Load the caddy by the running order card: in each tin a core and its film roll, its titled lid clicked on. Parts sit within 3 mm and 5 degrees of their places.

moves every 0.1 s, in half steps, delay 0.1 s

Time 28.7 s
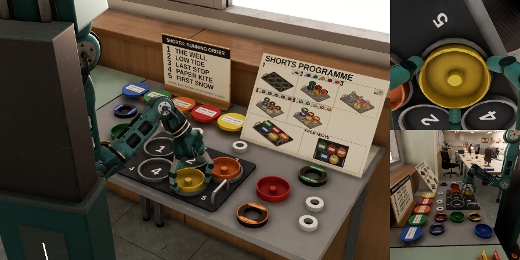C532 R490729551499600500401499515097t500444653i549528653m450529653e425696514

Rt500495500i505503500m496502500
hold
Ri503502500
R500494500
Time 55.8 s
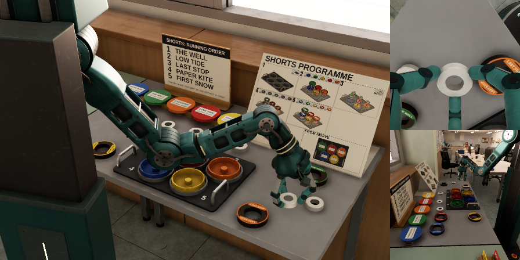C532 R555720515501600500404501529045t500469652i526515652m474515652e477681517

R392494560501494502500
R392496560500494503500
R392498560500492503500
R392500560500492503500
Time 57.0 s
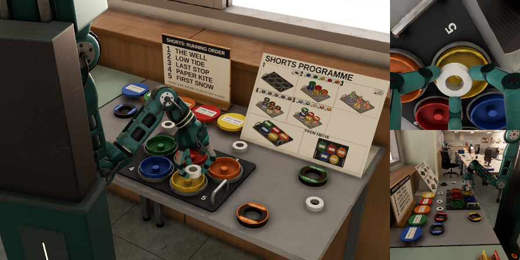C532 R492721550501600500401501516045t500469652i526515652m474515652e430696518

R488504507
R497502502501498502500
R500500500
hold
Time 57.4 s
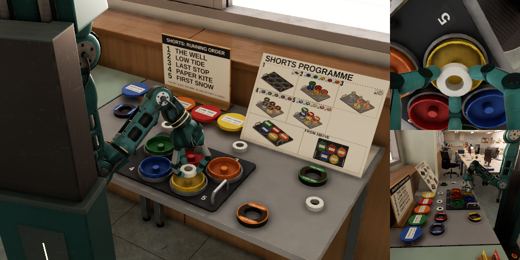C532 R490722551501600500401500516045t500469652i526515652m474515652e428696517

R500502500
R499516498498500501500i488492495m512492496
R498528497
R498528497
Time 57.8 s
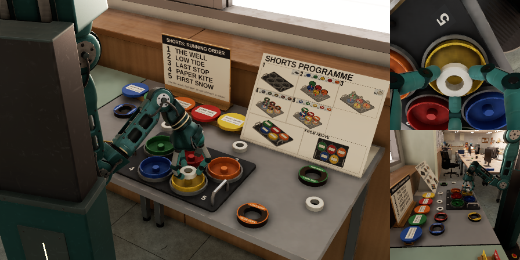C532 R490724551500600500401500516045t500469652i526515652m474515652e428696516

R499524498t500507498i491494496m509494497
R500516500t500502499i497498499m503498499
R500510500t500499500i501500500m499500500
Rt500499500m499501500
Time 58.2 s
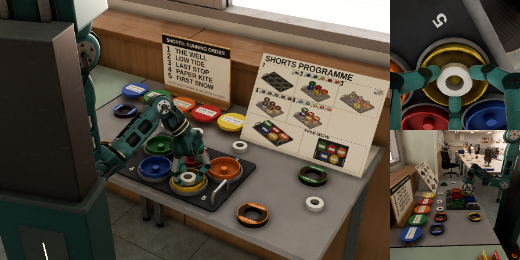C532 R489729551500600500401500516046t500468652i526515652m473516652e426696514

R500502500t500498500i501501500m499501500
Rt500498500i502501500m498501500
hold
Ri503501500
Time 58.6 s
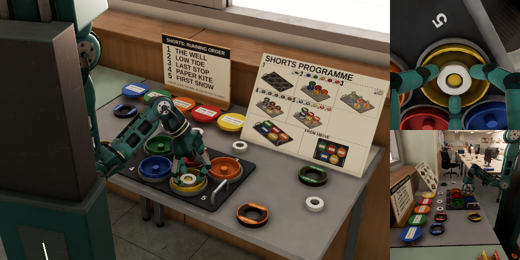C532 R489729551500600500401500516050t500466652i528516652m471517652e425696514

Rm499501500
R500498500t500499500
R500486500
R501472502
R503464500
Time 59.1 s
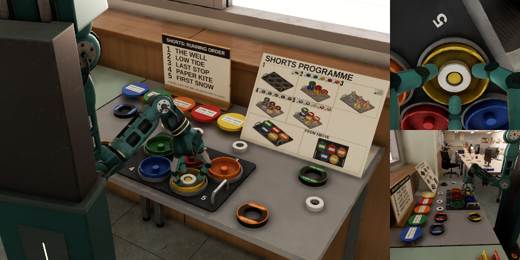C532 R489727551500600500401500516054t500465652i530518652m470517652e426696514

R509466498t500497500i503502500m497502500
R527476492t500496500m496502500
R546486487t500497501i503502500
R569490481
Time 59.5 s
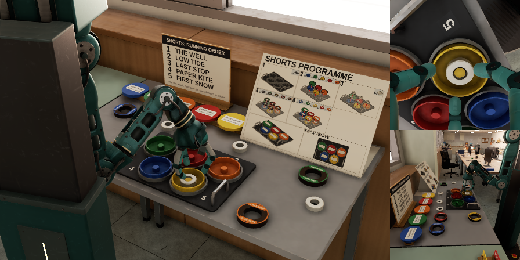C532 R493721550500600500401500516060t500462652i533519652m467519652e430696518

R590490475
R606492469
R616494466
R621494465
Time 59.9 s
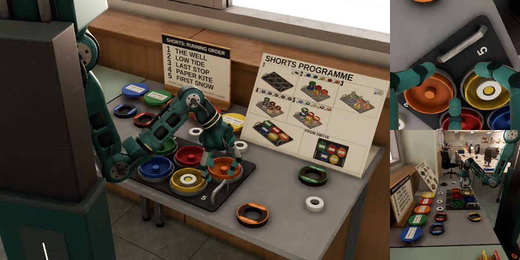C532 R514719544499600500401499516062t500461653i534520652m466520652e442695523

R623496466
R623500466
R621502465
R621504465
